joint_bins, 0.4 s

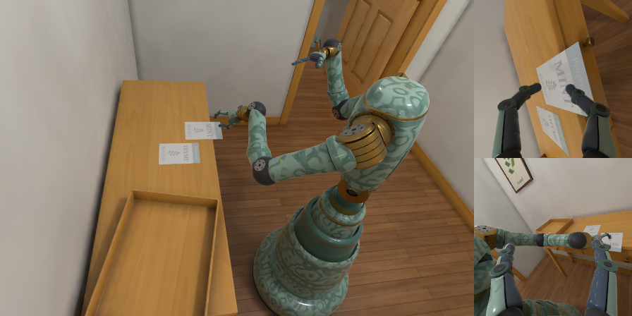R joints 34 22 13 123 107 -89 85, 343 -107 286, 11 99 -7, 92 -13 -36, 83, tips 0 -50 96, 0 49 97. L joints 50 23 -57 93 0 -79 67, 539 99 44, 78 19 -60, -59 -13 -80, 27, tips 0 20 97, 0 -18 97. Torso joints 330. Camera 34 823 779, 33 -61 -72, -80 -58 12

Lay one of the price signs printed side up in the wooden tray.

128 128 128 128 128 128 128 255 128 128 128 128 128 128 109 114 97 126 44 113 182 80 128 127 127 128 128 128 128
